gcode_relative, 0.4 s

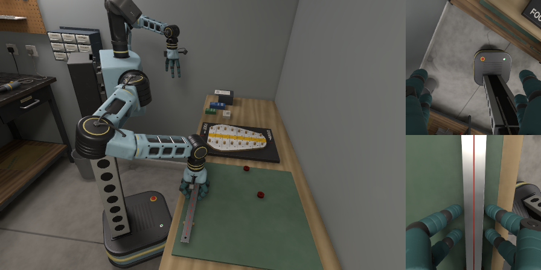R 211 -481 36, 0 0 -100, -87 50 0, 29, tips 19 -22 131, 19 23 131, -19 24 131, -19 -23 131. L 342 228 293, 0 0 -100, 0 -100 0, 112, tips 19 66 131, 19 -66 131, -19 -66 131, -19 66 131. Base. Camera -20 -1023 678, 36 77 -54, 92 -39 5

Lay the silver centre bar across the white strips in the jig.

T1 G91 G1 X0.1 Y0.3 Z-4.4 A0.0 B0.0 C0.0 S7.6
T1 M100 (thumb) 0.0 3.6 -1.9
T1 M100 (index) 0.0 -4.8 -1.5
T1 M100 (middle) 0.0 -5.5 -1.6
T1 M100 (ring) 0.0 5.2 -1.6
T2 G91 G1 X-0.1 Y0.3 Z0.0
